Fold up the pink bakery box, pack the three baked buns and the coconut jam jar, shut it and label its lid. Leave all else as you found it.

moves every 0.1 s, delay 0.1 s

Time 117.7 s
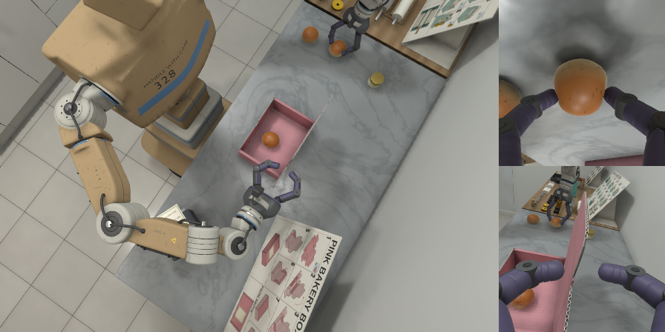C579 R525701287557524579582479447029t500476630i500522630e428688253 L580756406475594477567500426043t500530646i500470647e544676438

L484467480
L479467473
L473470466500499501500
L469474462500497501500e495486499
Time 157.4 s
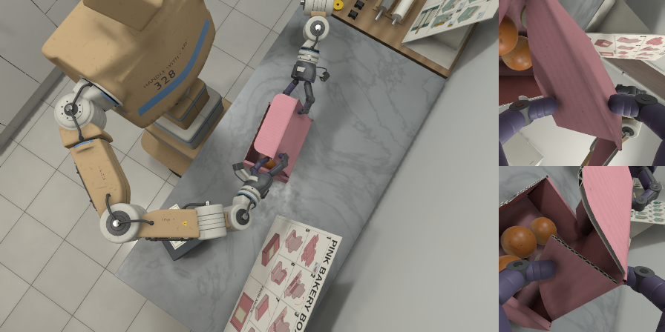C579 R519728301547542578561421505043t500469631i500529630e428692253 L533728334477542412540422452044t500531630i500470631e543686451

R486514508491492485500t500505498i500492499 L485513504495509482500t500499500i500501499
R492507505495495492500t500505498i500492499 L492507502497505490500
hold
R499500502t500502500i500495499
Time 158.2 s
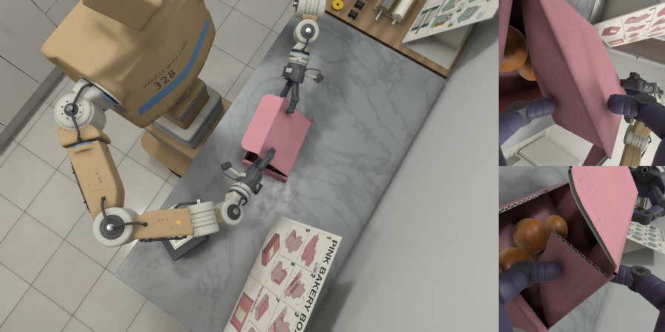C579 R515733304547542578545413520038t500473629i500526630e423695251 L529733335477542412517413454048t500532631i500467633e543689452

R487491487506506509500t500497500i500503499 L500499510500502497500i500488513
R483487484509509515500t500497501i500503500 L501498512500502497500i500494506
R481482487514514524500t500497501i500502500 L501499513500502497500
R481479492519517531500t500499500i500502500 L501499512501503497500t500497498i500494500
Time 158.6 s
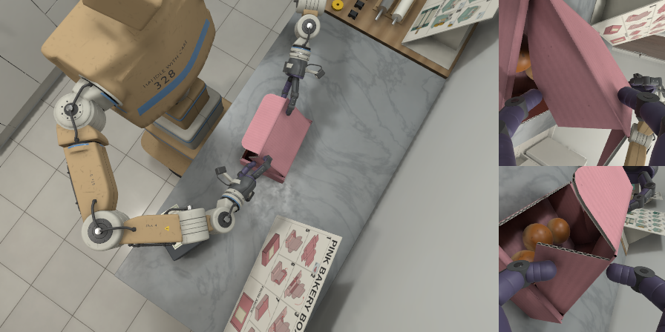C579 R509729298548542577560420506044t500469630i500530630e417694249 L529733339477543413512412453075t500544645i500452649e542688455

R482481499522519535500t500499499e487498496 L501500509501502497500t500483487i500511498
R485486505521518534500t500499500e490498498 L502501505501501498500t500474483i500532494
R491492513519516530500i500501500 L502503503501500499500t500470481i500550486
R497497522516514525500 L502503502502500499500t500482489i500536489
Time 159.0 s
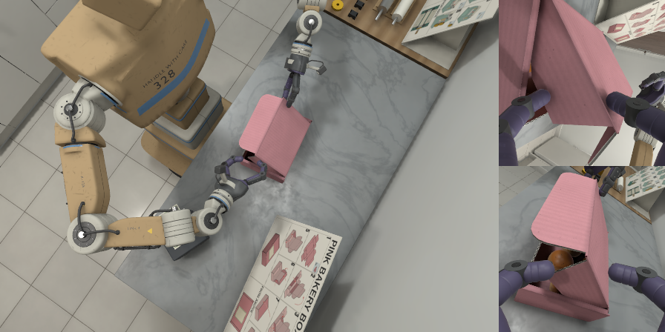C579 R503723298549542576586461467047t500468630i500531630e410693247 L530733342476545414508413452041t500526632i500469646e542688458

R505501530511510518500 L501503501502500500500t500496496i500510497
R510502534507505511500 L501503500501499502500t500489498i500494494
R511502529503502505500 L502505499501497504500t500491502i500491490
R508502521501501502500 L503506499502496506500t500517504i500478490
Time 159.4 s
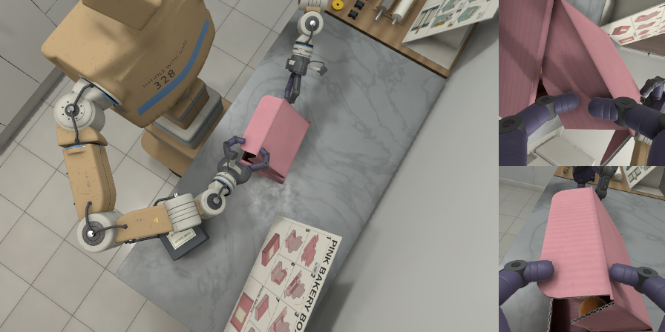C579 R506723310548542577587487453048t500467630i500532630e414696248 L531735343476547415510414450006t500511626i500488637e542688457

R503501511 L503506499502496507500t500526509i500471509
R500500505i500500501 L502506498502496508500t500535515i500478513
Ri500499501 L501504498502497506500t500530514i500489511
L500503498501498504500i500495505
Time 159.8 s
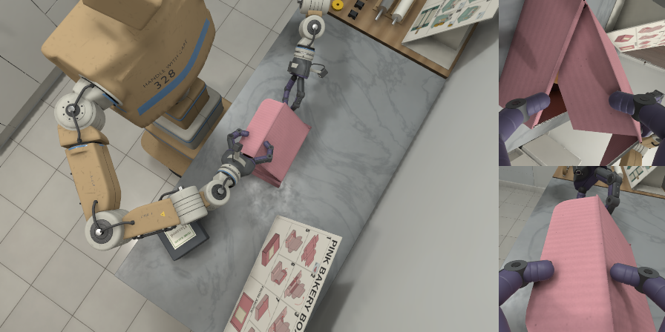C579 R508724314548543577587488452049t500467630i500533631e418698249 L533738342476547415522417448062t500538639i500460642e542690457

L499501499501498502500t500508503
Lt500496501
L499498500500500500500t500491500
Ri500498499
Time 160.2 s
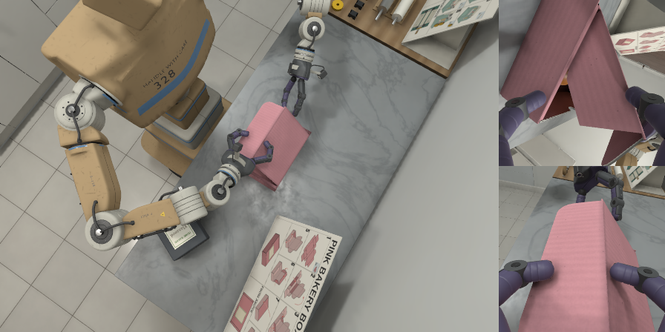C579 R508724314548543577587488452049t500467630i500533631e418698249 L533739342477547415525419448076t500549645i500457645e542690456

hold
L499499501t500497500
L499499501501500501500t500497500
L501499502504499507500
L502498502509498514500t500496500
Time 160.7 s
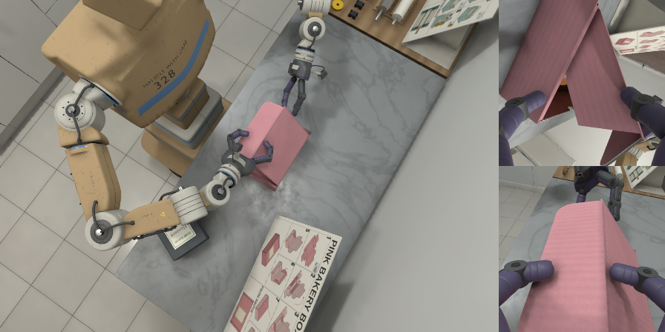C579 R508724314548543577587488452048t500467630i500532631e418698249 L533739342476547415526419448072t500546645i500457645e542690456

L504498500514496523500t500499500e503491483
L504499499518493530500e506491478
L502502497520488533500t500501500
L499504495521485532500
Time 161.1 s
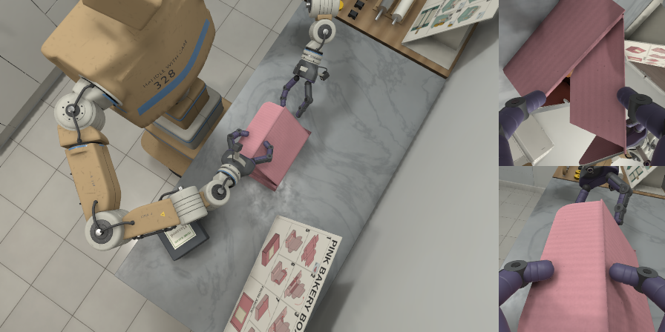C579 R508724314548543577587488452048t500467630i500532631e418698249 L535739342465553423551441437069t500543645i500457645e544687450

L497506493519484529500
L497508492517484525500
L496510493512488518500
L496511494507493510500
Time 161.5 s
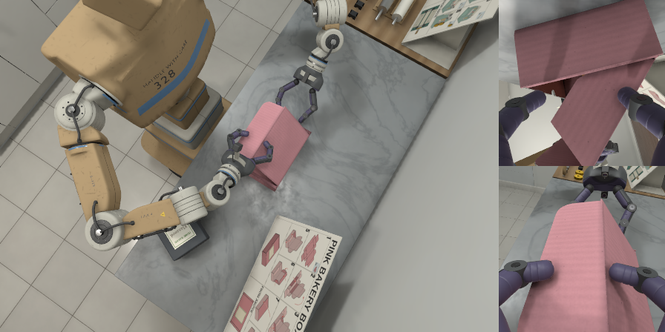C579 R508724314548543577587488452048t500467630i500532631e418698249 L534742339458557429580487442070t500543645i500457645e545689443

L497510496503497504500
L498507498
L498505499
Li500501500
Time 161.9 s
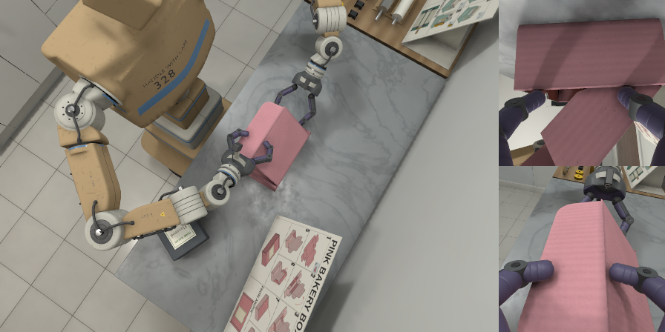C579 R508724314548543577587488452048t500467630i500532631e418697249 L534746338457557430585499447070t500543645i500456645e545691440

hold
Lt500501500
R499499500500501500500 Li500502501
R496501496500505499500
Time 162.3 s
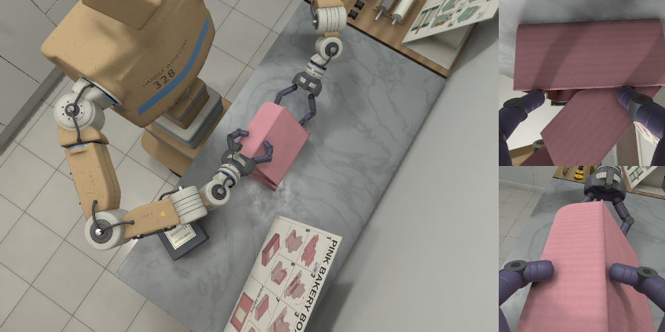C579 R508724314548543577587488452048t500467630i500532630e418698249 L534746337457557430585500447070t500543645i500456645e545691440

R492504493499508498500
R490507493496507494500 Li500503501
R492510495492503490500 Lt500502500
R496514498486496483500
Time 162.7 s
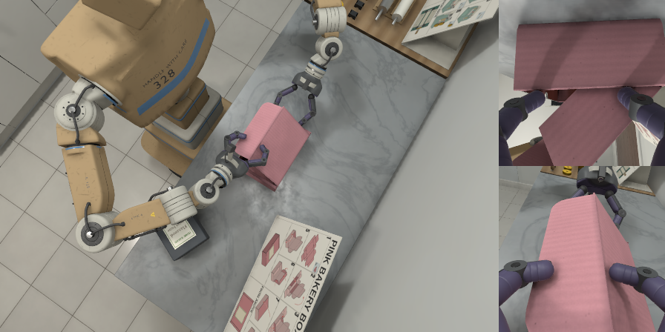C579 R505726312557542570582481445048t500467630i500532631e412700248 L534746337457557430585500447070t500543645i500456645e545691440

R499517502482489478500 L498504500
R502519502481487478500
R504521501484488481500
R505520499i500501500e505506502
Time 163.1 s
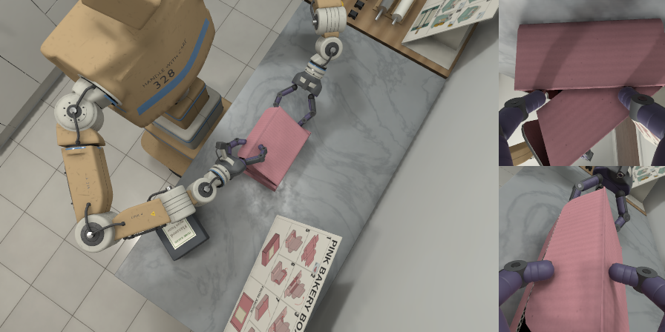C579 R506734312560542568577447466048t500467630i500531630e409703248 L534746337456557430585500447070t500544644i500457645e545691440

R505518497500500500500 Li500503501
R502516496509507511500 Lt500501501
R497514497517512520500i500496500
R492513503520515525500i500491499
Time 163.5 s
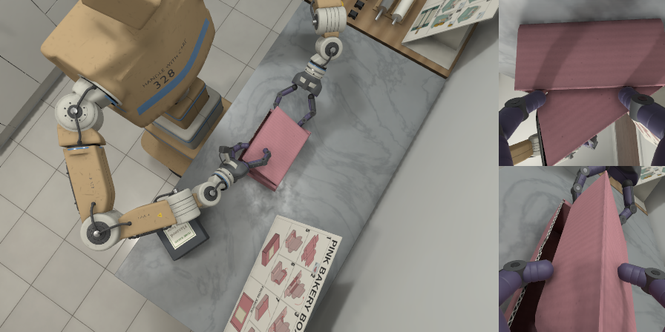C579 R507740311560542568578451462058t500467630i500541631e411705248 L534746337456557430585500447070t500544645i500457645e545692439

R488515508520515526500t500501500i500486498 Li500503501
R485520510517512523500t500503500i500482499
R484528510513508519500t500506499i500475497
R485535508510504517500t500510497i500465492
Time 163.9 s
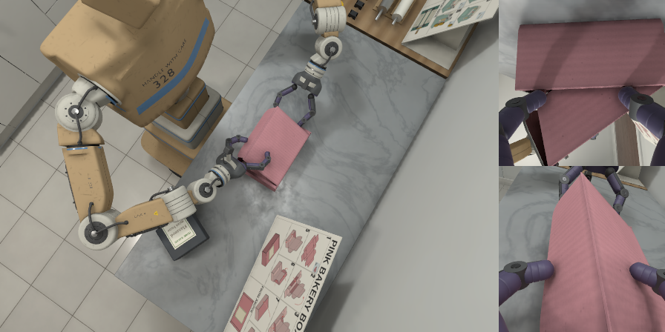C579 R506739313563539567577479439068t500468630i500552634e408708249 L533746338457557430585500447070t500544645i500457645e545691439

R500500498499499500500t500512495i500456487 L499499499500500500500
Rt500510496
Lt500500499
R495503503504500505500t500507498i500479494
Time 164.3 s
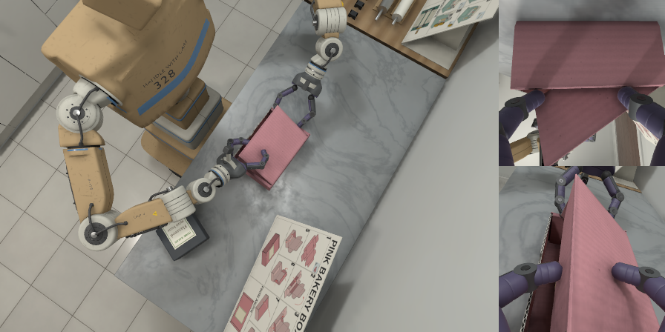C579 R507738312565538566576474440041t500476628i500534632e408709249 L534746337456557430584499447072t500543645i500455647e545692439

Ri500481494 L499499502
R495502503 Li500505499
R496502502i500480494
R497501502 Li500506498
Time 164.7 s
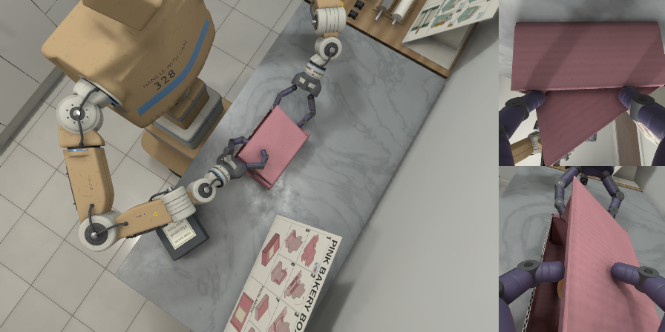C579 R507738312564538566576477439039t500478629i500534632e408709249 L533746337457557430584499447072t500544644i500456646e545692440

R498500502
R498500502t500507496i500478491 Lt500499501
R498500502 Li500506499
R498500502i500481492
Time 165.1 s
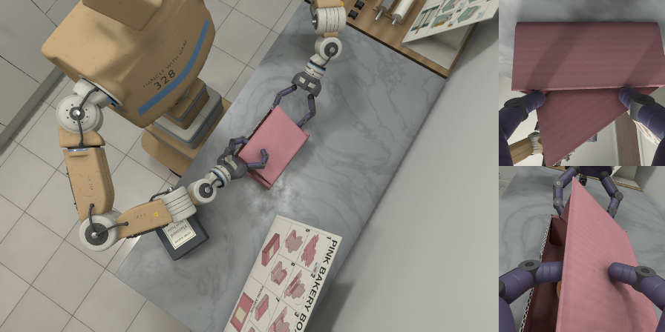C579 R507737312564539566576478439035t500479628i500530631e408708249 L533746337457557430585499447072t500544645i500456645e545692440

R498500501t500509495i500481493 Lt500499500i500506499
R499499501t500509496i500484496
R499499501t500506497i500487497
Rt500501499i500493499 Li500505500
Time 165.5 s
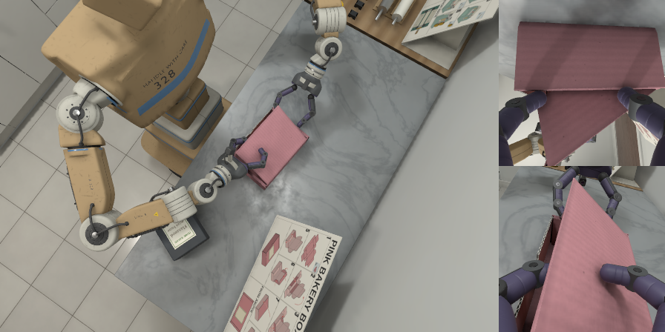C579 R508737312564539566576478439024t500482627i500523629e409708249 L533746337457557430585499447069t500543645i500458645e545692440

Rt500499500i500496500
Rt500498500i500499501
Rt500499501 Li500504500
Rt500499500i500499500
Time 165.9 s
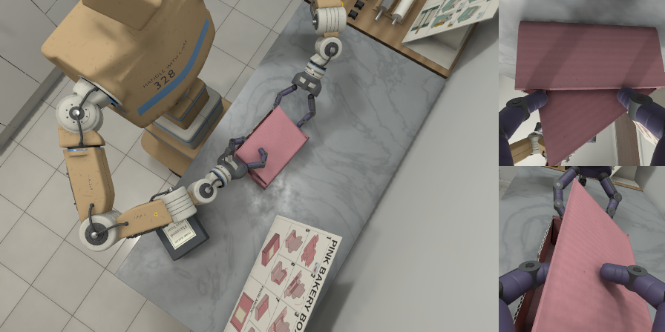C579 R507736312564539566576478439029t500478628i500524630e409708249 L533746337457557430585499447068t500543645i500459645e545691440

Rt500499500i500499500
Ri500499500 Li500502500
hold
Rt500501500i500499500 Li500501500
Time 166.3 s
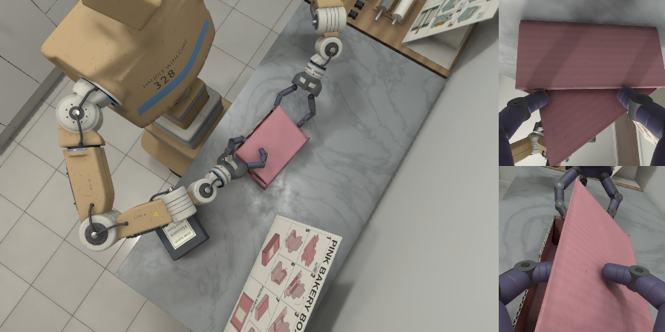C579 R507737312564539567577478439034t500475629i500525630e409708249 L533746337457557430585499447067t500543645i500459645e545691440

hold
Rt500501500
Li500500501
R499499501500500500500
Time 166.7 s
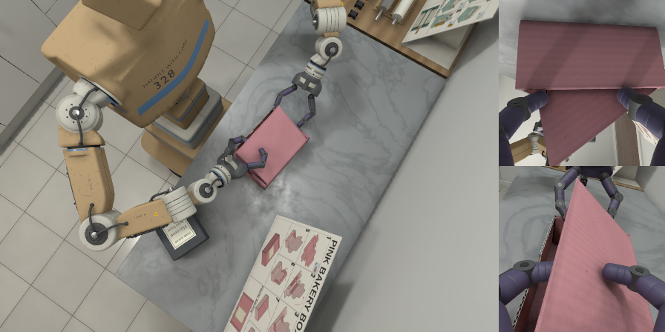C579 R507737312564539567577478440035t500474629i500526630e409708249 L534746337457557430585500447067t500543645i500459645e545691440

Rt500501500
Ri500499500 Li500499500
hold
R499499501500500500500 Li500498500
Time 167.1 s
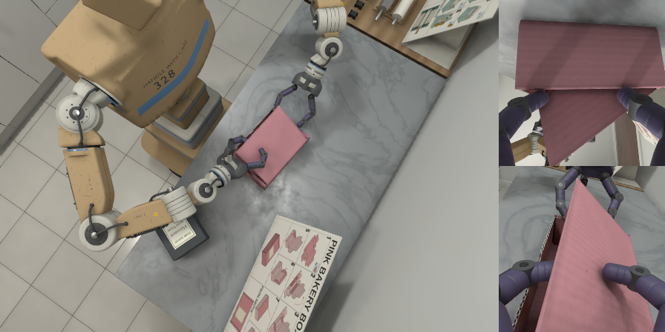C579 R507737312564539567577478440036t500474630i500526630e408708249 L534746337457557430585500447068t500543645i500459646e545691440

hold
hold
hold
L499498501t500503501i500496501
R500500501501500501500t500501500i500499500 L500497501i500495501
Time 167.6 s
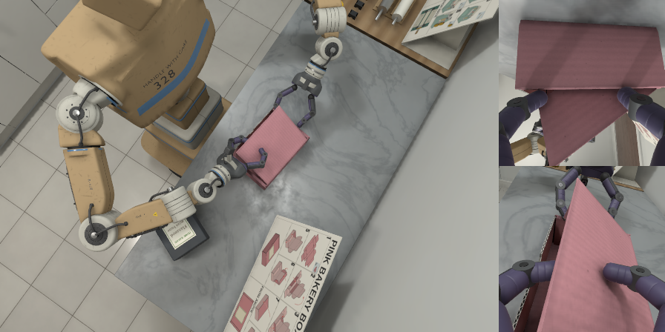C579 R507737312564539567577478440036t500474630i500526631e408708249 L534746337457557430585500447068t500543645i500458646e545691440

Rt500499500i500501500 L500496500500502500500t500502501i500495501
Rt500497500i500503500 L501496499500504500500
Rt500495500i500505500 L501497498500508500500
Rt500493503i500508503 L502499497500510499500
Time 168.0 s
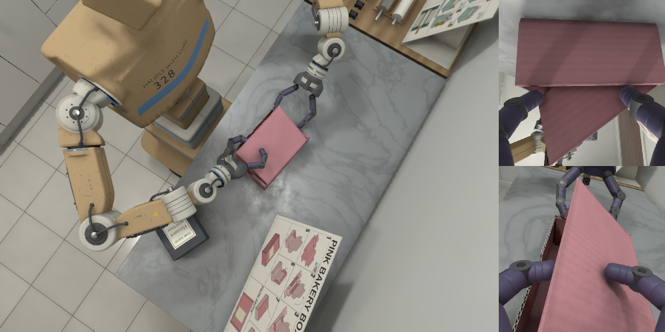C579 R507737312563539567577479439041t500471630i500528631e408708249 L534745337454557432582500443076t500546646i500453647e545691438

Rt500494503i500508504 L501501496500509499500
Rt500495503 L500503497500507500500
Rt500498501i500502501 L499503499i500501500
Ri500498500 L498504501t500495500i500506500
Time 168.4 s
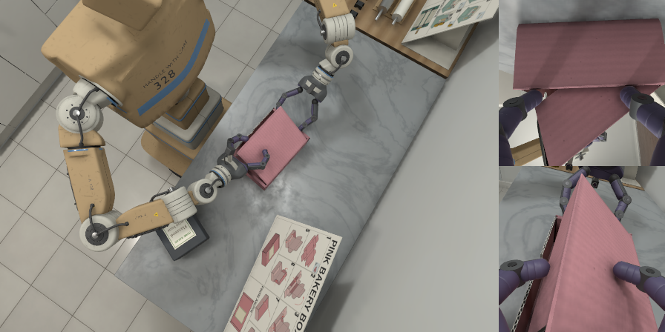C579 R507737312563539567577479439058t500463633i500537634e409708249 L535746336446557438575499434076t500546646i500453647e545689431

Rt500501500i500498499 L498505501t500489499i500515499
Rt500502500i500498499 Lt500483498i500523497
Lt500487499i500521498
Rt500503500i500498499 Lt500494500i500511499
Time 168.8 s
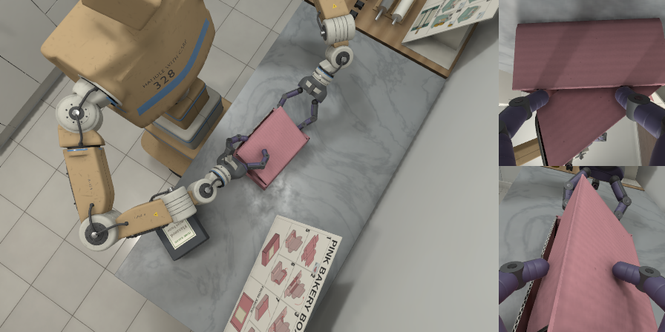C579 R507737312563539567577479439056t500463633i500535634e409708249 L535746335446557438575499434058t500538645i500463646e545690430

L499504502501501499500t500501500i500500501
Rt500503500 Lt500503501i500496501
Ri500497499 Lt500504501i500494501
Rt500503499 Lt500505501i500493501
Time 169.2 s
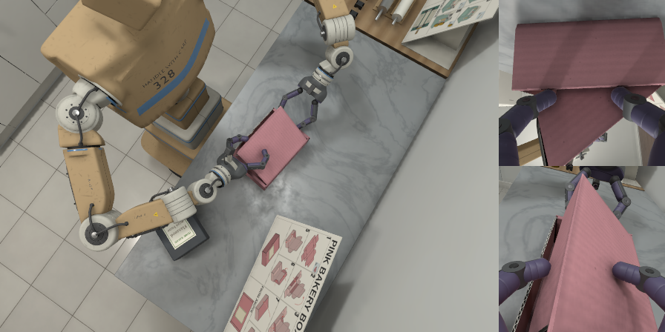C579 R507737312563539567577479439055t500464634i500535633e409708249 L535746335446557438575499434053t500537645i500467646e545690430

Lt500506501i500492501
R499499502 Li500491501
Lt500507500
Ri500496499 Li500490500
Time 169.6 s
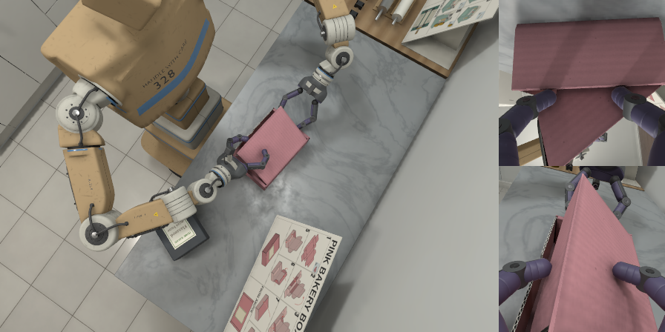C579 R507737312563539567577479439054t500465633i500536633e409708249 L535746335446557438575499434054t500537646i500467646e545690430

R500501501499500501500t500502499
R500503502498499502500i500495499
R500505502498499503500 L498504503
R499506503i500495500 Lt500504501i500490501
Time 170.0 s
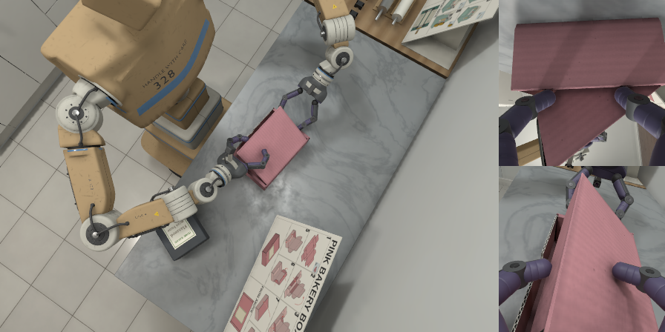C579 R507737312563541567577479440053t500465633i500535632e409708249 L535746335446557438575499434057t500540645i500466646e545690430

R498507503
R498507503i500496501
R498507503
R497507503500500502500
